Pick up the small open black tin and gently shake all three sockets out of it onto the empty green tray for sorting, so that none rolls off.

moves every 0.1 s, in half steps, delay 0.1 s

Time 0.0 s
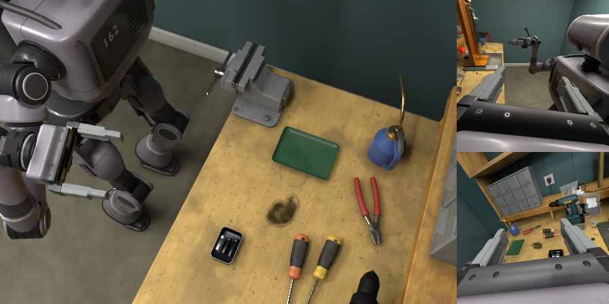C561 R453668335599508486485518403094e388735334 L502653452436507424424506565094e510709524

hold
R513510498500502507500
R534526494500504514500
R552546492501506523500
R559566492502508528500
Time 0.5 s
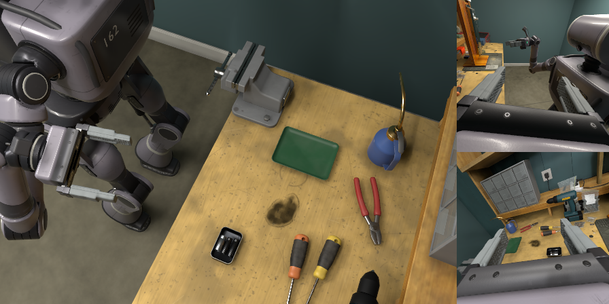C561 R458672334598514484482517403094e387734334 L502653452436507424424506565094e510709524

R562584492500508529500
R565602493498508530500
R567614492500508532500
R564620491501508531500
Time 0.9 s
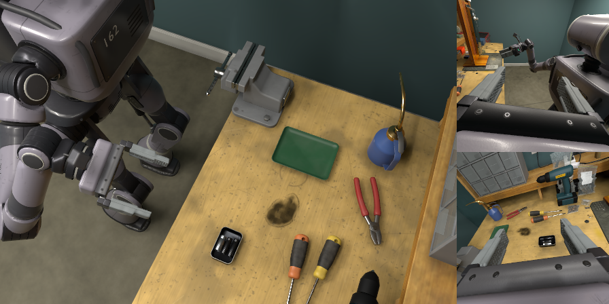C561 R471691332591535479473512404094e384732333 L502653452436507424424506565094e510709524

R558618490500508529500e513514508
R555616489500508529500
R550606488501508526500
R544596487499508524500
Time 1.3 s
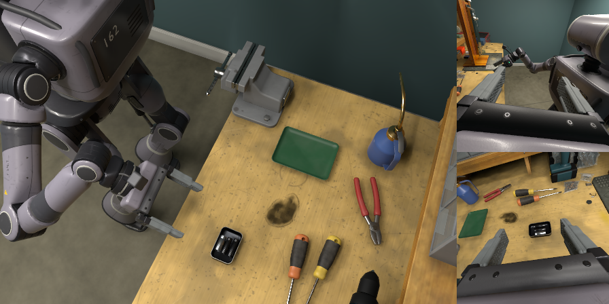C561 R483715330580554473466505406094e386734334 L502653452436507424424506565094e510709524

R537576487501506519500
R531562489501504516500
R521540491
R509516496
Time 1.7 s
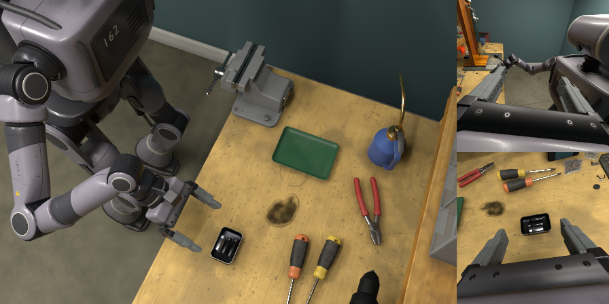C561 R491731328571564471462500408094e392736335 L502653452436507424424506565094e510709524

R500502500500500500500
hold
R500500500
hold
R504504499
R513518494
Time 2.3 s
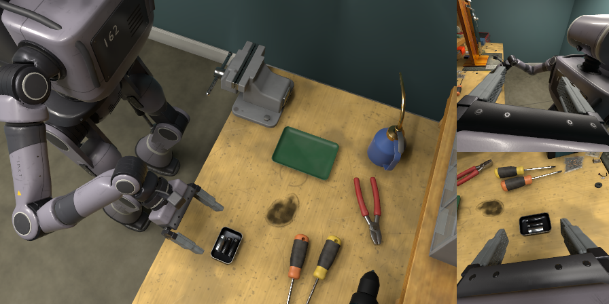C561 R491732327571564470461500408094e393737336 L502653452436507424424506565094e510709524

R524534489
R530544484
R533546485500502500500
R530542487
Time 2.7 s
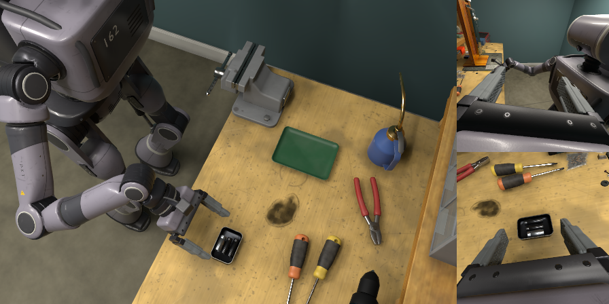C561 R496738326571564471462500408094e394739337 L502653452436507424424506565094e510709524

R525536491
R518530491
R514522493
R508512497
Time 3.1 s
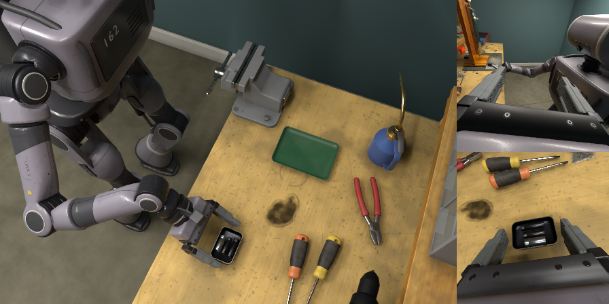C561 R501746323571564470461500408094e397741340 L502653452436507424424506565094e510709524

hold
hold
R497500499500500500495
hold
R500500500
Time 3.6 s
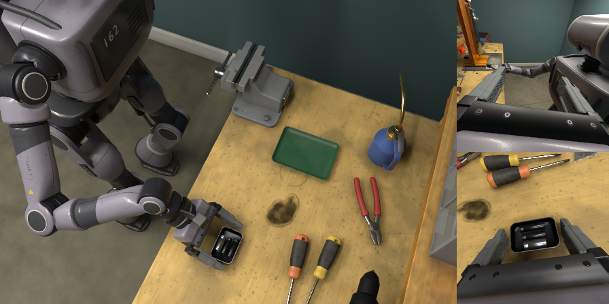C561 R502747323571564470461500408094e397741340 L502653452436507424424506565094e510709524

hold
hold
R500500500500500500495
hold
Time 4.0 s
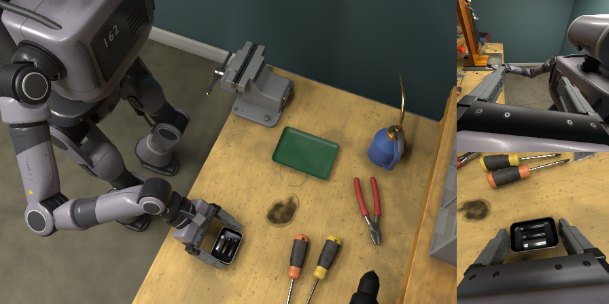C561 R502747323571564470461500408089e397741340 L502653452436507424424506565094e510709524

R500500500500500500495
hold
R500500500500500500495
hold
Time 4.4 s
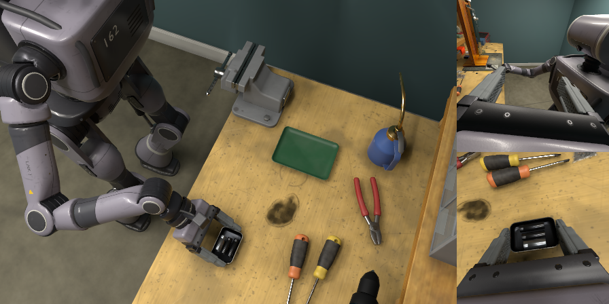C561 R502747323571564470461500408079e397741340 L502653452436507424424506565094e510709524

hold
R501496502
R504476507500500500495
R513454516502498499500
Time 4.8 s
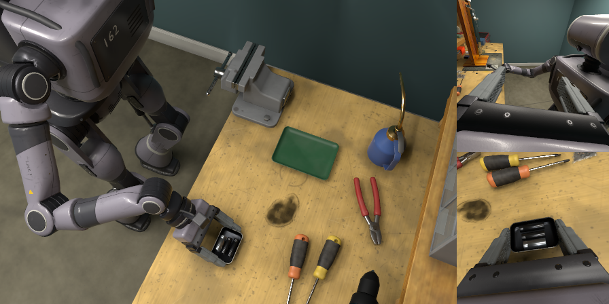C561 R502747323571564470461500408078e397741340 L502653452436507424424506565094e510709524

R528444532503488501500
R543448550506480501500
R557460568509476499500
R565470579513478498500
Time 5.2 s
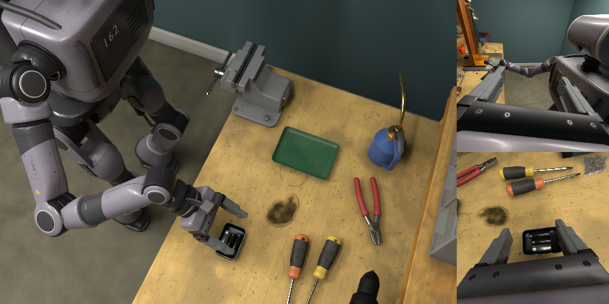C561 R508737329572565477468502405078e406738339 L502653452436507424424506565094e510709524

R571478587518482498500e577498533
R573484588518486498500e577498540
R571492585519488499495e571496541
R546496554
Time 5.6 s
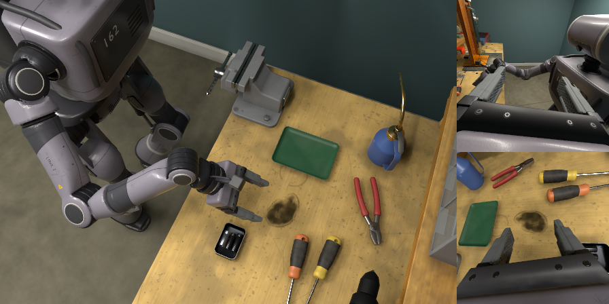C561 R522732347575566494481513403073e421737345 L502653452436507424424506565094e510709524

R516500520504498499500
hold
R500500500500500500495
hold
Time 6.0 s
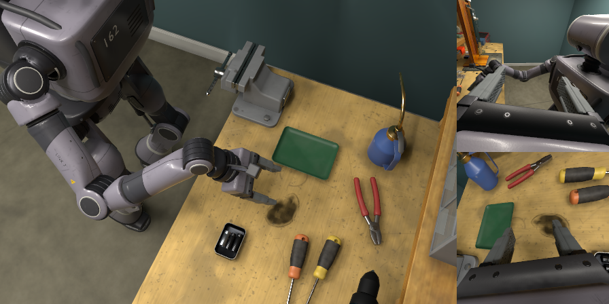C561 R528732354575566500484518403068e427736348 L502653452436507424424506565094e510709524

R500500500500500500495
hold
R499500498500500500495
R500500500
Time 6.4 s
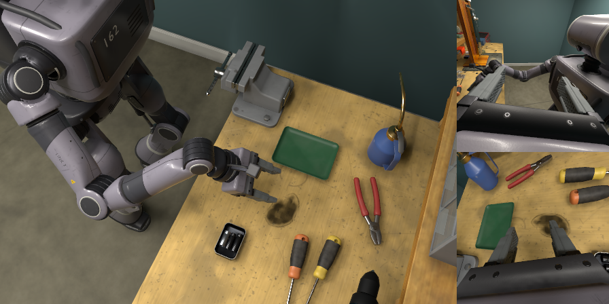C561 R528731354575566499484518403057e427736348 L502653452436507424424506565094e510709524

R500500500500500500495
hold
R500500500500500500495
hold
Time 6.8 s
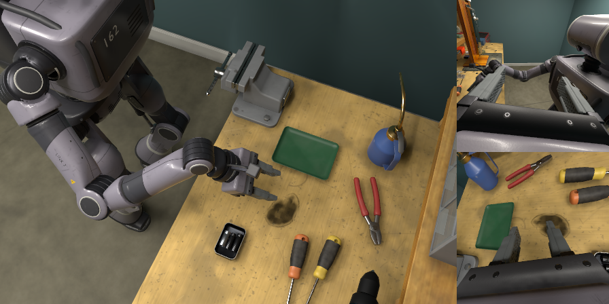C561 R528731354575566499484518403047e427736348 L502653452436507424424506565094e510709524

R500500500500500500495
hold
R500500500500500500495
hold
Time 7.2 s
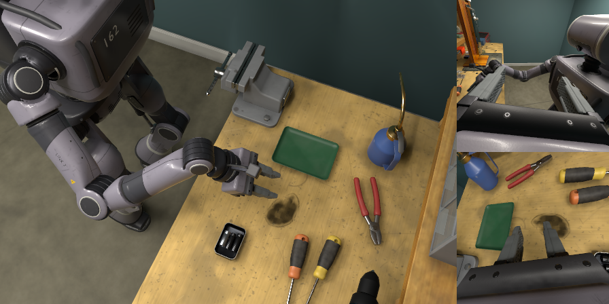C561 R528731354575566499484518403037e427736348 L502653452436507424424506565094e510709524

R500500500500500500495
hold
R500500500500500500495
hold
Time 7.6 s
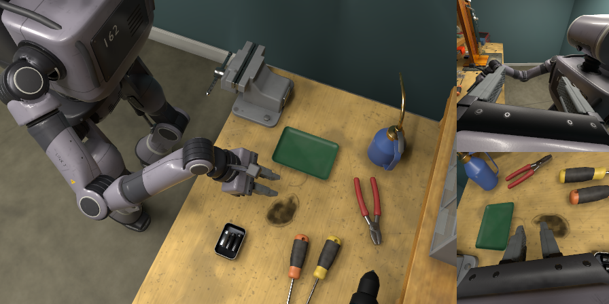C561 R528731354575566499484518403027e427736348 L502653452436507424424506565094e510709524

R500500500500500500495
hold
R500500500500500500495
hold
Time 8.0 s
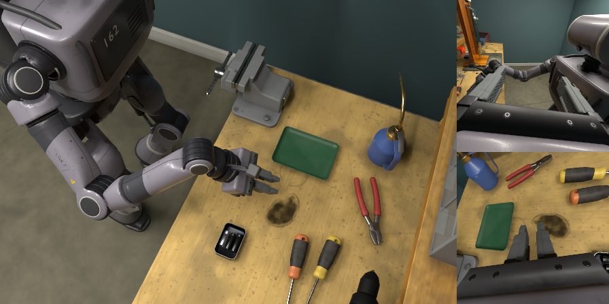C561 R528731354575566499484518403017e427736348 L502653452436507424424506565094e510709524

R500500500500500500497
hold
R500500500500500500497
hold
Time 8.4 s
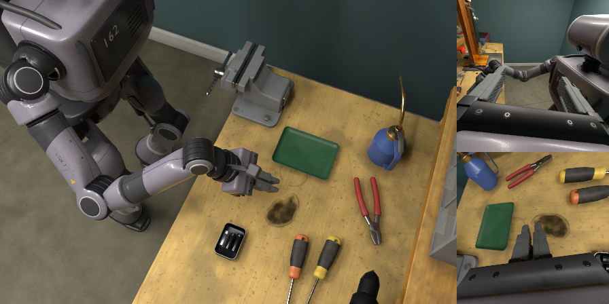C561 R528731354575566499484518403009e427736348 L502653452436507424424506565094e510709524

R495500496498502501540
R480500485493508500540
R463500470488516501540
R441500455484522501540
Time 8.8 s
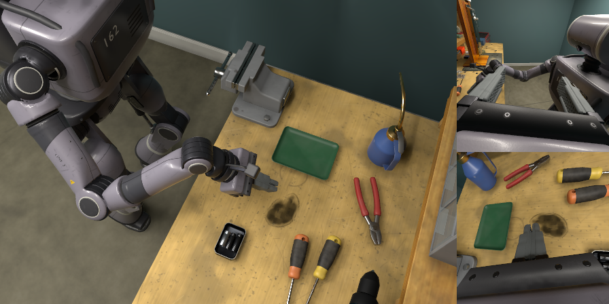C561 R526731353575566496481516403002e426736348 L502653452436507424424506565094e510709524

R424500445482522502540
R414502437484520501540
R413502438487516502540
R420502445491510501528
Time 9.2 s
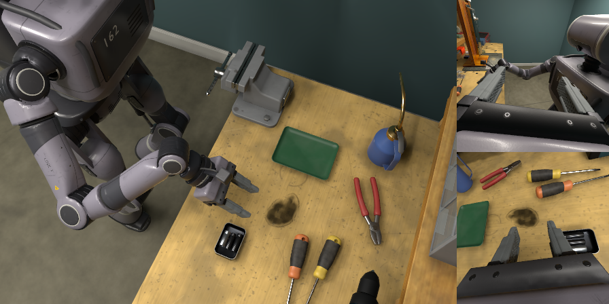C561 R511732342573565477467504406066e414738342 L502653452436507424424506565094e510709524

R433500454496506501500
R447500464e445498486
R461500473e459498493
R478502486498500501500
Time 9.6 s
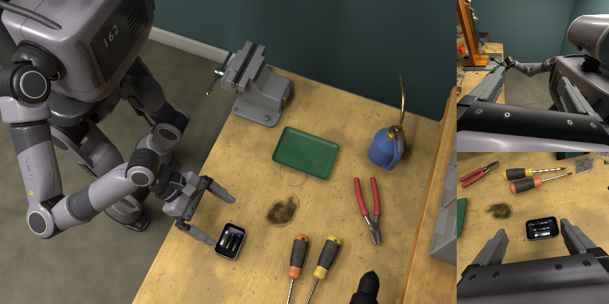C561 R497732331571564471462501408094e399738337 L502653452436507424424506565094e510709524

hold
hold
hold
R511518495
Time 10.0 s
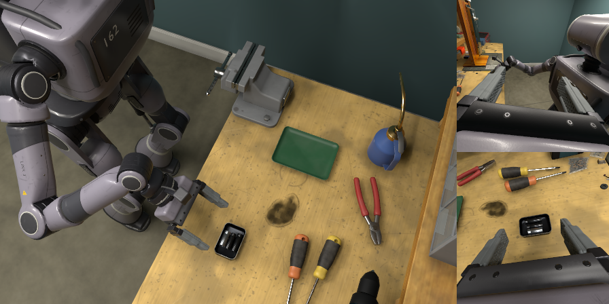C561 R494732330571564471462500408094e396737337 L502653452436507424424506565094e510709524

R522536490
R530546487
R532548486
R527544487
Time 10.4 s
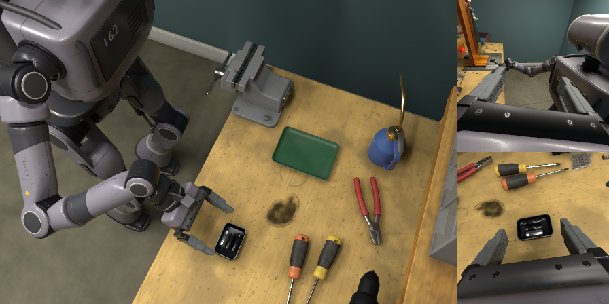C561 R498738328571564471462500408094e397739338 L502653452436507424424506565094e510709524

R522538490
R519528492
R516520494
R508512497
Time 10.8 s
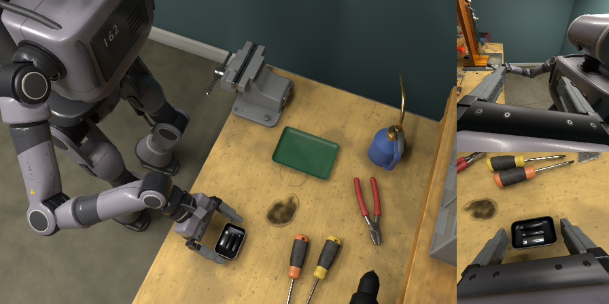C561 R503746326571564471462500408094e398741340 L502653452436507424424506565094e510709524

hold
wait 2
R500500500500500500494
hold
hold
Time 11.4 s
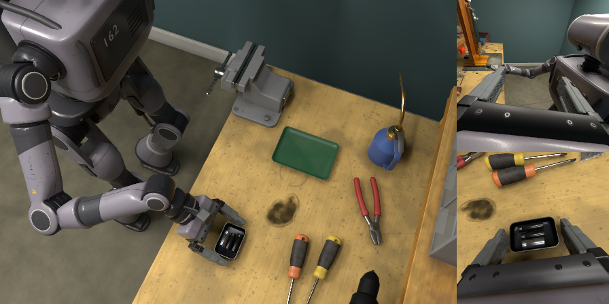C561 R504748325571564470462500408094e399742341 L502653452436507424424506565094e510709524

hold
R500500500500500500494
hold
R500500500500500500494
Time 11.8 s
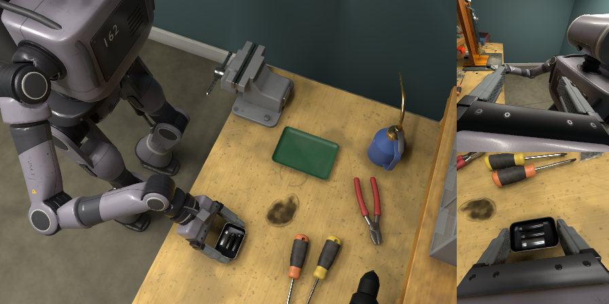C561 R504748325571564470462500408082e399742341 L502653452436507424424506565094e510709524

hold
R500502500501500502494
hold
R501500502
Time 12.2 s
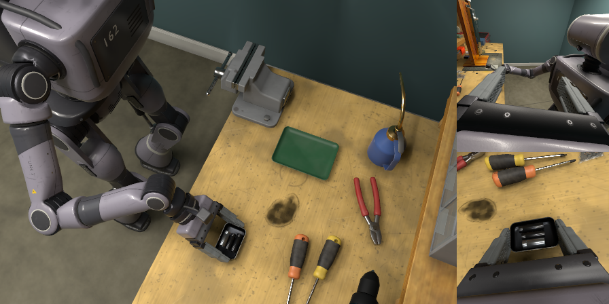C561 R504747325571564470462500408077e399742341 L502653452436507424424506565094e510709524

R505480504
R511460512
R525446527503490498500
R538446547506480498500
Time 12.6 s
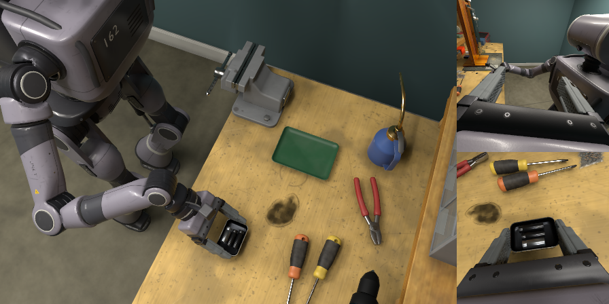C561 R506742327571564471462500407077e402740340 L502653452436507424424506565094e510709524

R552454564509478499500
R564464578513478498500
R570474583515482497500
R571482585518484498500
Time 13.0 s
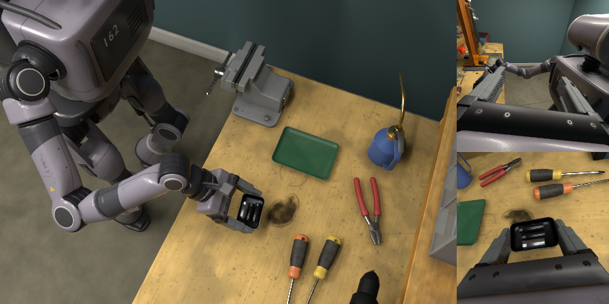C561 R517733341575565488477508403077e414737341 L502653452436507424424506565094e510709524

R571490587521488498500e572496543
R568496584522490500500e568496548
R570500586522492500500
R571502585523494502500
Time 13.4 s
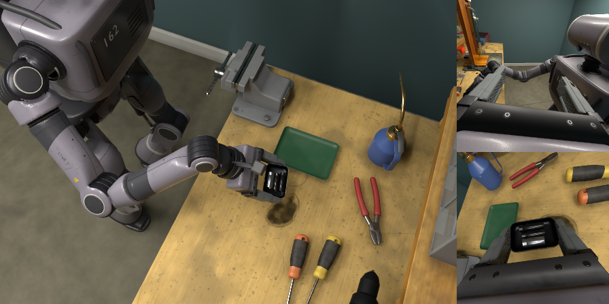C561 R532732359575566504486522403077e429736350 L502653452436507424424506565094e510709524

R568506584524496503500
R565508579525498505500
R556508569526500507500
R547508560524500508500
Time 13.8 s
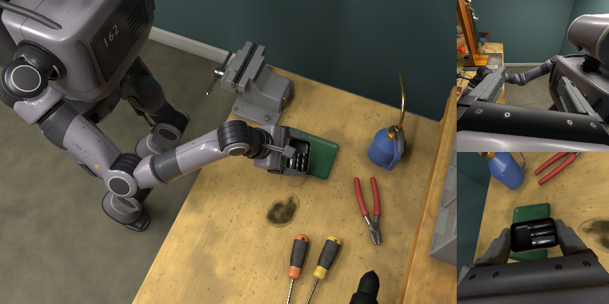C561 R546733376572567517487538408077e442732360 L502653452436507424424506565094e510709524

R537508548521500506500
R525508534515502504500
R514504517509502503500
hold
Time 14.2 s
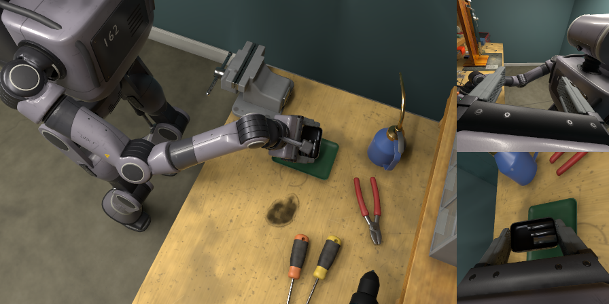C561 R553735386570567526484549414077e448728368 L502653452436507424424506565094e510709524

R500500500
hold
hold
hold
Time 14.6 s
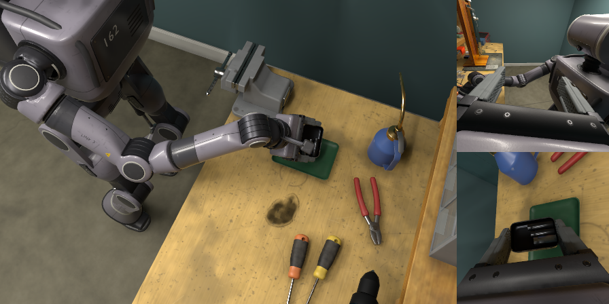C561 R553735386569567526484550415077e449727368 L502653452436507424424506565094e510709524

R500498500512512507500
R501496502524526515500
R502494506534538523500e518490527
R502496506537544526500e518484519
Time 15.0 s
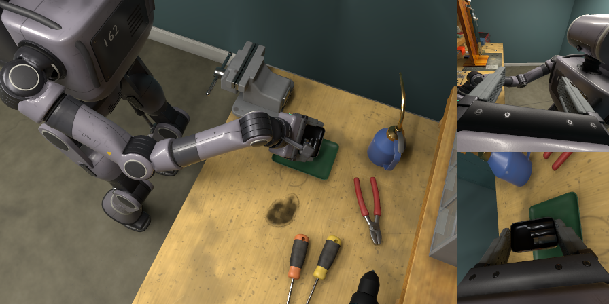C561 R553735386568569526470557424077e450727369 L502653452436507424424506565094e510709524

R503500505541548528500
R504504502541550528500e514472503
R505508504541554528500
R504510502541556528500e514472500
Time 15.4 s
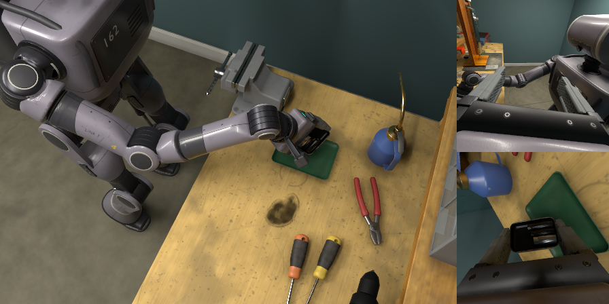C561 R554735387562575523436565459077e453723373 L502653452435507424424506565094e510709524

R505512504541556528500e514472503
R507512500539558527500e514470503
R508512502536556524500e513472508
R509512499533556521500e512476511
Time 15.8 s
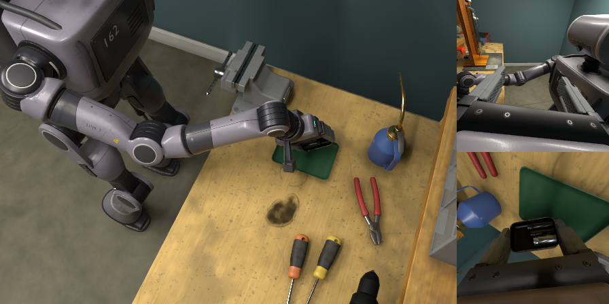C561 R555738387555581521417555508077e456717374 L502653452436507424424506565094e510709524

R507512500531552518500e509480506
R506510498530548516500e508480504
R505508497526544514500
R505506497525540512500
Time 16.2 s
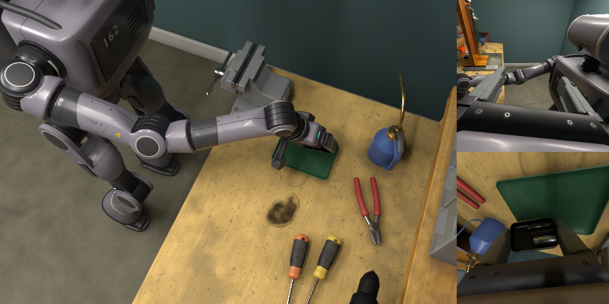C561 R557740387552583519421538548077e458712375 L502653452436507424424506565094e510709524

R505506497524538510500
R504504495523536509500e503490498
R502504496520534508500
R502504496519532507500
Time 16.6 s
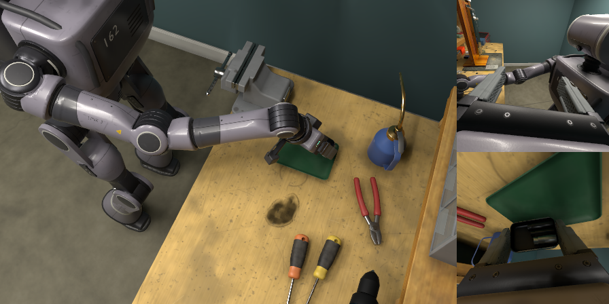C561 R558741386551584519436522573077e459710377 L502653452436507424424506565094e510709524

R502504496519530504500
R502504496518528502500
R501504494519524499500
R499504496518520495500
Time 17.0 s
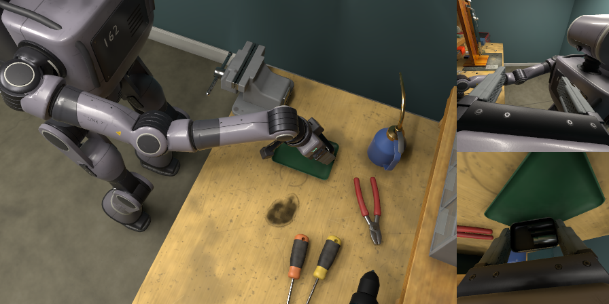C561 R558742385552583520453509588077e459711376 L502653452436507424424506565094e510709524

R498504497517516489500
R498502497516512484500
R498500497514508481500
R496500498513506479500
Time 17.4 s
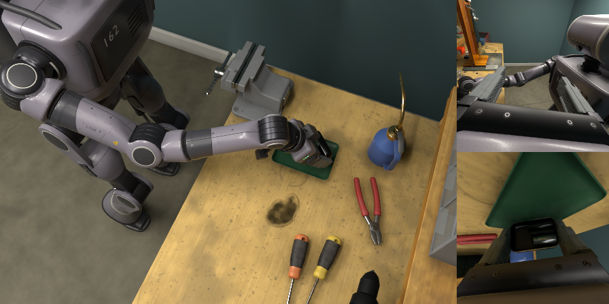C561 R558743385561575523463501593077e455719373 L502653452436507424424506565094e510709524

R496502498512502478500
R495500496510500476500e471550500
R495500496509500477500
R496498501507500481500
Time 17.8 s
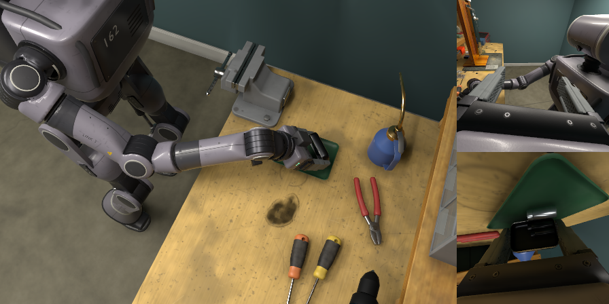C561 R557743384573563528464499593077e449729372 L502653452436507424424506565094e510709524

R500496500501500494500
R503494501497500507500
R501496502501500497500
R497500499504500485500
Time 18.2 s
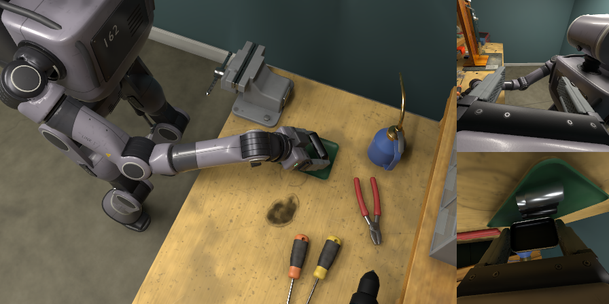C561 R557742384575560529464500593077e447732372 L502653452436507424424506565094e510709524

R496498498502500496500
R503490501496500512500
R502492503498500504500
R497500499504500485500
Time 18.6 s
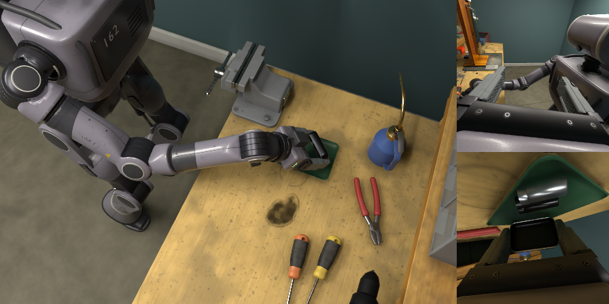C561 R557741384575559529464500593077e447732372 L502653453436507424424506565094e510709524

R495504496506500484500
hold
hold
hold
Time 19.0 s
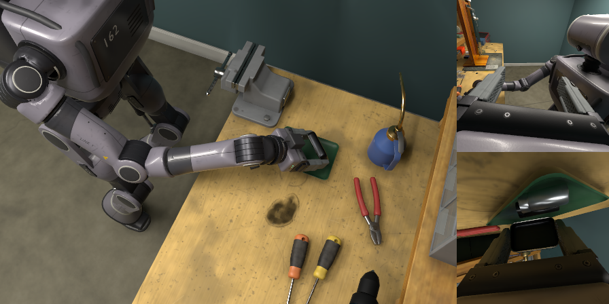C561 R557742384580552530464500593077e445736372 L502653453436507424424506565094e510709524

R499476498
R499452498497500499500
R494444492477492498500
R488454486457484497500
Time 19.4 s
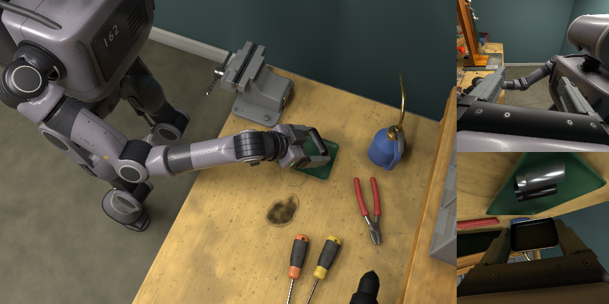C561 R556735384580553530464502593077e445734371 L502653452436507424424506565094e510709524

R479466476443478497500
R469474465437474496500
R457480454430470496500
R448486444427466498500
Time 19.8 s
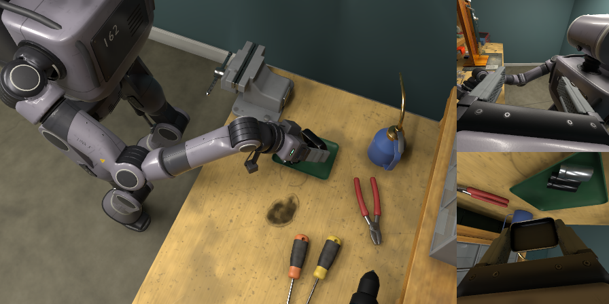C561 R551729378577561519450540577077e446729364 L502653452436507424424506565094e510709524

R441492436427462498500
R436494430428460500500
R431498426426458501500
R429500422427458503500
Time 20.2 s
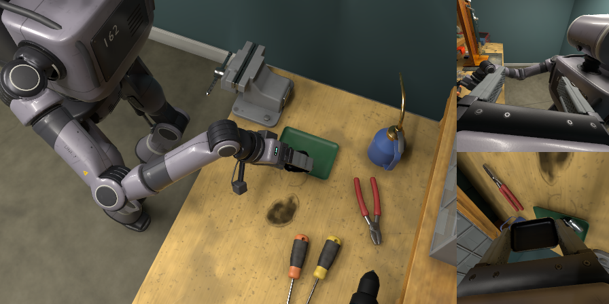C561 R539727364575566505436570530077e437727350 L502653452436507424424506565094e510709524

R427504419428458505500
R427508419428458505500
R428512421428458507500
R430514424427458510500
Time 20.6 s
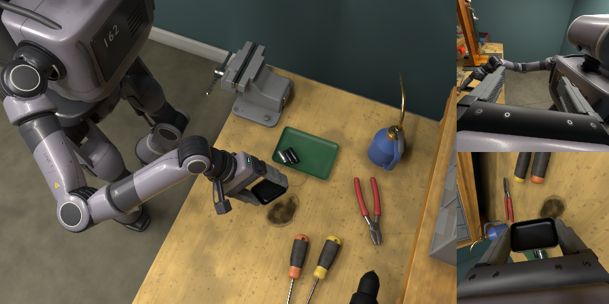C561 R523728347574567492434569471077e422723336 L502653452436507424424506565094e510709524

R436518430430460511500
R442522435433460511500
R453526447438464512500
R462528458444468513500
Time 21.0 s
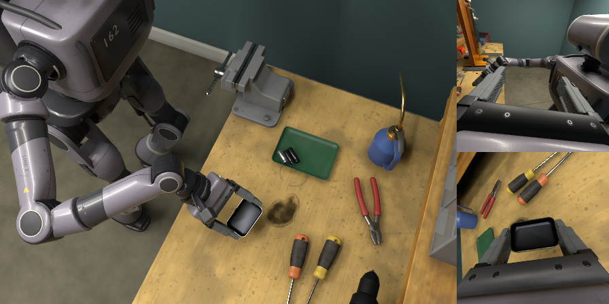C561 R510732332573566480445538425077e405718327 L502653452436507424424506565094e510709524

R472536468451474513500
R479538476460478512500
R487542484472484509500
R494540492483492507500
